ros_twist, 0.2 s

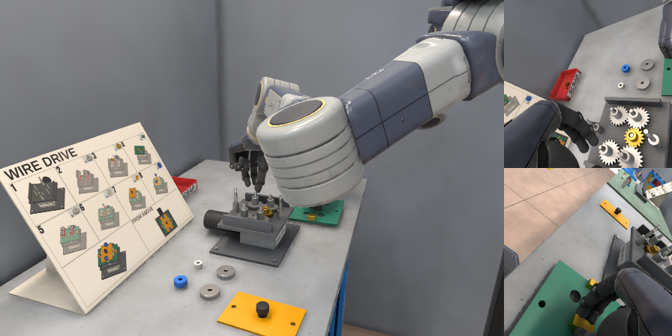R 373 -208 30, 0 3 -100, 1 100 3, 9, tips 15 35 124, 24 58 125, 7 59 125, -10 40 62, -21 39 56. L 466 54 176, 3 0 -100, -70 71 -2, 21, tips 15 -29 124, 24 -65 125, 6 -65 125, -10 -40 62, -21 -39 56. Base. Camera 190 797 486, 34 -88 -33, -93 -35 0

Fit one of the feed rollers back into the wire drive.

right_twist: {linear: {x: 0.002, y: 0.005, z: 0.163}, angular: {x: 0.00, y: 0.00, z: 0.00}}
right_gripper: {position: 0.000}
right_thumb: {thumb_x: 0.000, thumb_y: 0.000, thumb_z: 0.000}
right_index: {index_x: 0.000, index_y: 0.000, index_z: 0.000}
right_middle: {middle_x: 0.000, middle_y: 0.000, middle_z: 0.000}
right_ring: {ring_x: 0.000, ring_y: -0.001, ring_z: -0.009}
right_little: {little_x: 0.000, little_y: 0.000, little_z: -0.006}
left_twist: {linear: {x: 0.033, y: 0.223, z: -0.001}, angular: {x: -0.02, y: 0.05, z: 0.24}}
left_gripper: {position: 0.022}
left_thumb: {thumb_x: 0.000, thumb_y: 0.000, thumb_z: 0.000}
left_index: {index_x: -0.002, index_y: -0.006, index_z: 0.002}
left_middle: {middle_x: -0.001, middle_y: -0.005, middle_z: -0.001}
left_ring: {ring_x: 0.000, ring_y: 0.001, ring_z: 0.007}
left_little: {little_x: -0.001, little_y: -0.003, little_z: 0.007}
cmd_vel: {linear: {x: 0.000, y: 0.000}, angular: {z: 0.00}}
